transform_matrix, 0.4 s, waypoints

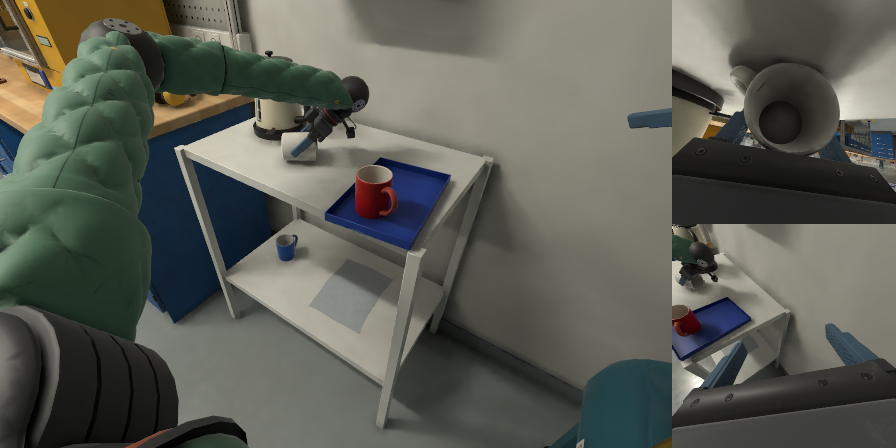R 796 -61 294, 62 64 -46, 78 -54 32, 110. L 767 651 42, -43 60 -68, -82 -58 0, 78. Camera 133 53 453, 63 46 -63, 59 -81 0
right matrix: 0.046 0.784 0.619 0.796 0.556 -0.535 0.636 -0.061 0.830 0.315 -0.461 0.294; gripper: 0.110
left matrix: 0.390 -0.815 -0.428 0.767 -0.553 -0.579 0.599 0.651 -0.736 0.003 -0.677 0.042; gripper: 0.078

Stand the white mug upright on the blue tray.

right matrix: 0.046 0.783 0.620 0.796 0.555 -0.536 0.636 -0.061 0.830 0.315 -0.459 0.294
left matrix: 0.463 -0.792 -0.399 0.768 -0.499 -0.605 0.621 0.646 -0.733 -0.089 -0.675 0.067; gripper: 0.068
